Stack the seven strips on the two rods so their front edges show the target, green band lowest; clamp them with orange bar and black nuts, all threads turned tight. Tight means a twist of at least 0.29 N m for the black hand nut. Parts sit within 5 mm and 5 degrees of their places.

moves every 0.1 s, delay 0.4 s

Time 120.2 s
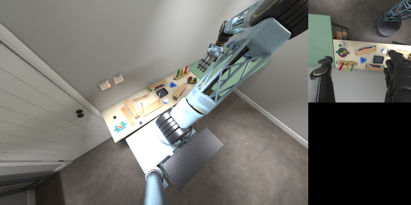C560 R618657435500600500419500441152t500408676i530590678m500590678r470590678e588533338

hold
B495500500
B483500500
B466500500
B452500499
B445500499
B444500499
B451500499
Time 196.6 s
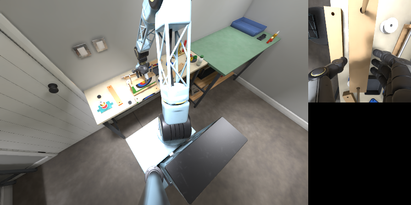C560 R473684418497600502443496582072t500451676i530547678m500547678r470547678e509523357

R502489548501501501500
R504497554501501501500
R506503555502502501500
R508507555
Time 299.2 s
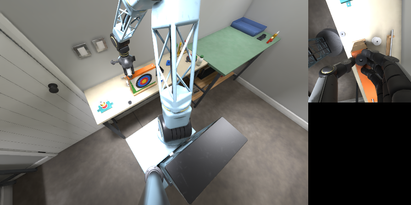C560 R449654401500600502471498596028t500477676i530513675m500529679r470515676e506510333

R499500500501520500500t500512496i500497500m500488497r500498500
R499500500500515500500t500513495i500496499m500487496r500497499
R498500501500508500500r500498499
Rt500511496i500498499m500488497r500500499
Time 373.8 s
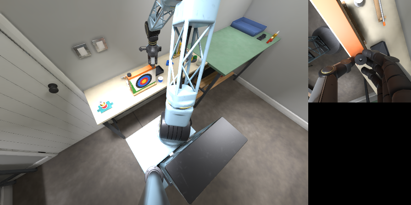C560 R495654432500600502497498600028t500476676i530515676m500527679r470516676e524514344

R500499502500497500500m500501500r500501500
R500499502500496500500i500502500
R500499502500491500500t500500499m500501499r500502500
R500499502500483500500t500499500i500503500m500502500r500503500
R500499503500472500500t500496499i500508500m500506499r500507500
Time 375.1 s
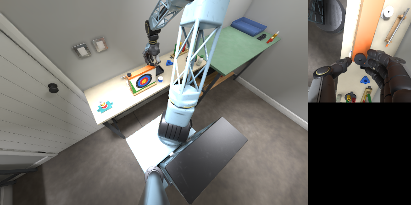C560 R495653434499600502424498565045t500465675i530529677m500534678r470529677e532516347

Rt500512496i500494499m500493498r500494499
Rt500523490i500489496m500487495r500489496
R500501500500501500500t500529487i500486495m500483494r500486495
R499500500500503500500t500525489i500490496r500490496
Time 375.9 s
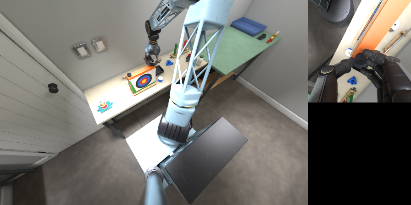C560 R494654434498600501411498545027t500477675i530516676m500528678r470512674e535518348

R499500499500545500500t500517493i500498499m500483495r500502501
R500500500500544500500t500516494i500501500r500502501
R500500501500537500500t500515495i500504501r500503501
R500499502500523500500i500506502e494499499
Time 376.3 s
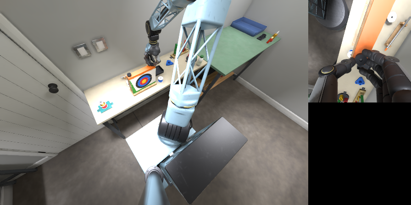C560 R495654434498600501424498566027t500478674i530514675m500528678r470510674e533517347

R500499503500511500500t500514495i500508503m500482495
Rt500513496i500510504r500502501
Rt500512496m500483495
hold
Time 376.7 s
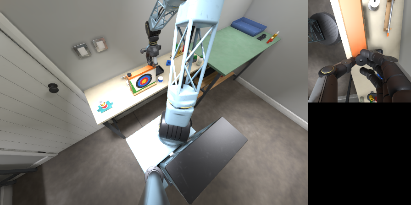C560 R495654432499600502467498594028t500478675i530509674m500529679r470512675e527515345

R501500504500506500500t500511496i500511503r500501500
R501500503500514500500t500510496m500484495r500502500
R501500503501521500500
R501499502501522500500i500512504
R501499503500517500500t500512496m500483495r500499500
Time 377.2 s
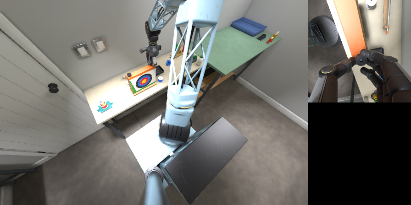C560 R495654432499600502470498595028t500477675i530510674m500529679r470514676e527515345

R501500503500510500500t500515495i500505502m500482495r500498500
R500500502t500517493i500495498m500484495r500497499
Ri500493497
Rt500517494i500494498m500486496
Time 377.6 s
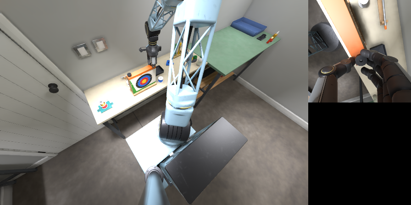C560 R495654432500600503490497599029t500476675i530513675m500529679r470516676e525514344

hold
Rt500514495i500496499m500488496
R499499502500499500500t500506498i500498499m500495498
R499499502500497500500t500499500i500500499m500499500
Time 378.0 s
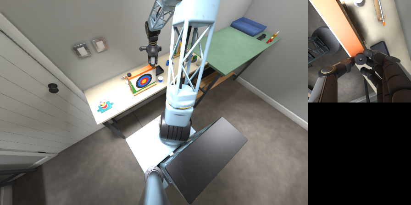C560 R495654432500600502498498600027t500476675i530518677m500527678r470513675e524514344

R499499502500496500500i500501500m500501500r500501500
R499498502501495500500i500501500r500502500
R500499502501487500500t500500499i500502500m500501500
R500499502500477500500t500499499i500503500m500502500r500503500
R500500503500466500500t500495499i500508500m500506499r500509501
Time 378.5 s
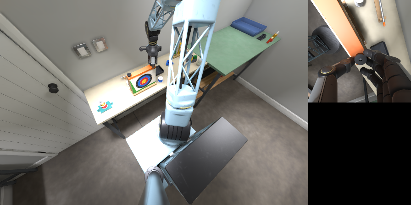C560 R495654432500600502495498600030t500474675i530518677m500528678r470513675e524514344

R499500503500458500500t500491500i500511501m500507500r500515502e518504506
R499500503500455500500t500498501i500499501m500495500r500504503
R499500502500460500500t500498501i500498501m500490500r500500502
R499501502500472500500t500499501m500488500r500498502
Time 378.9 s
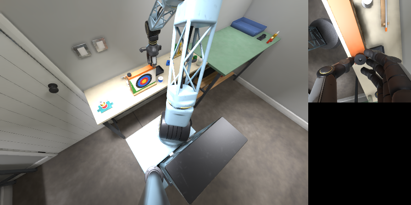C560 R495653433500600502472498596033t500472675i530521677m500529678r470515675e526515344

Ri500496500m500495499r500497500
R500500499500501500500t500505499i500498500m500498499
R500500498500509500500t500516495i500494498m500494497r500493497
R500500498500514500500t500526491i500489496m500488496r500488496
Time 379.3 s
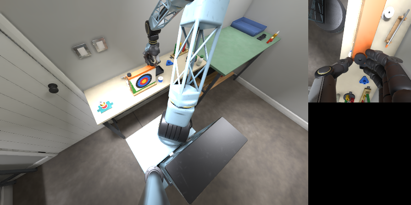C560 R494654434498600502425498566035t500468676i530524678m500527678r470523678e532516347

R501500499500516500500t500527489i500487495m500484495r500487495
R500499499500517501500t500523490
R499499500500516500500t500524490i500490497m500478494r500492498
R499499500500513500500m500478493r500496499
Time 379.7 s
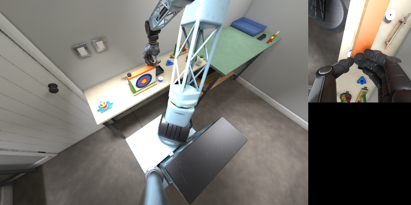C560 R494654434499600502425498567029t500473674i530520677m500526678r470519677e532517347

Rt500522491r500498500
Rt500521492i500492498
Rt500519493i500493498m500480494r500501501
Rt500518493i500494498m500481494r500502501
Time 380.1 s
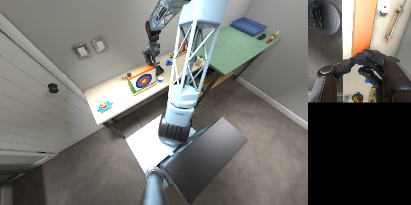C560 R495654433499600502441498581026t500477674i530515676m500527678r470507673e530516346

R498499501500503500500t500516494i500495498m500482494r500503501
R498500500500508500500t500515494i500496498r500503501
R499500500500514500500t500515495i500497499m500483495
R499500500500520500500r500502501
R499500500500523500500t500514495
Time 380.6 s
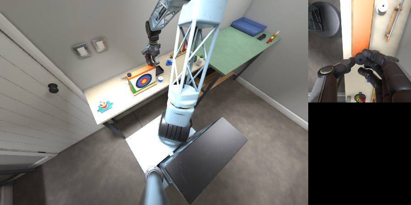C560 R495654433499600502443497582027t500476674i530515676m500526678r470507673e530516346

R500500500500522500500
R500499501500519500500i500502500
R500499501500513500500t500513495i500504501r500501500
Rt500512496i500505502
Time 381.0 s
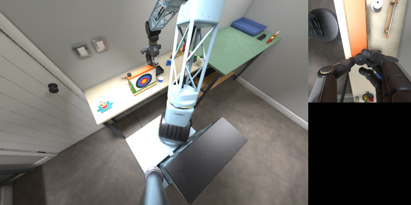C560 R495654433499600502459497591027t500476674i530512675m500527679r470509674e528515345

Ri500506502
hold
R501499502500503500500
hold
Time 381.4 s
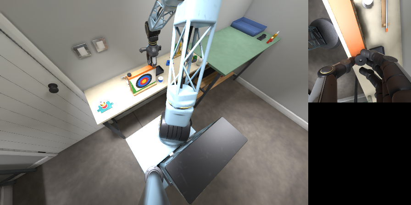C560 R495654432500600502477498597028t500476674i530510675m500528679r470510675e525515344

Rr500501501
Rt500507498i500504501m500489497r500501500
R501498503t500501500i500501500m500498500r500500499
Rt500499500m500501500r500500499
R501497503r500501500
R502497502t500500499i500503501m500501500
R502496502t500500499m500501500r500502501
R502496502t500497500i500507501m500504500r500505501
R502496502t500491500i500518502m500507499r500514502
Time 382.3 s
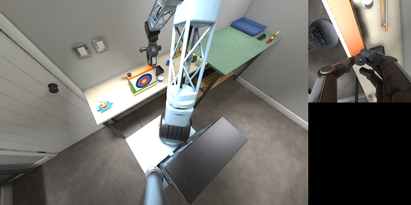C560 R495654432500600502478498598031t500474675i530509675m500529679r470511674e525515344

R502494502t500487501i500522502m500507499r500519503
R501490501500500500500t500489501i500524502m500503499r500517502
R500481500t500495500i500512501
R499468500t500500501i500504501m500498500r500505501e503492484
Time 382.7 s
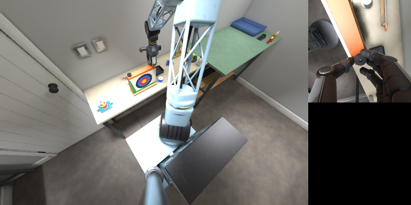C560 R495653432500600502479498598035t500472675i530511675m500530679r470513675e525514344

R500459500t500503500
R500458500
R500465500i500499500r500501500
R500476500t500501500
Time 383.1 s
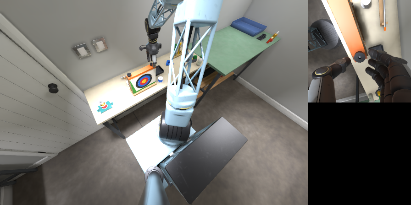C560 R495649433500600502479498598051t500461676i530535678m500536678r470531677e525513342

R501486500
R500494500
hold
hold
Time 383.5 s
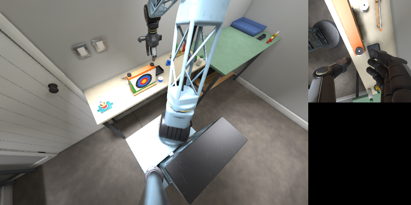C560 R495634433500600503480497598047t500464676i530534678m500534678r470533678e525510334

hold
hold
hold
hold
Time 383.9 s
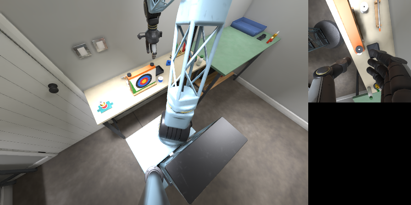C560 R495630433500600502480498598047t500464676i530534678m500534678r470534678e525509332

hold
hold
hold
hold
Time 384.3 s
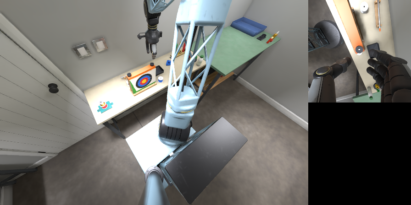C560 R495630433500600502480498598047t500464676i530534678m500534678r470534678e525509332

hold
hold
hold
hold
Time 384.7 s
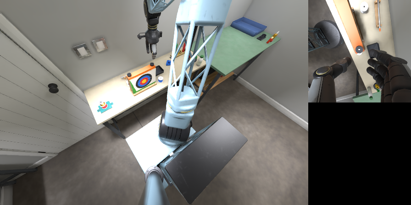C560 R495630433500600502480498598047t500464676i530534678m500534678r470534678e525509332

done
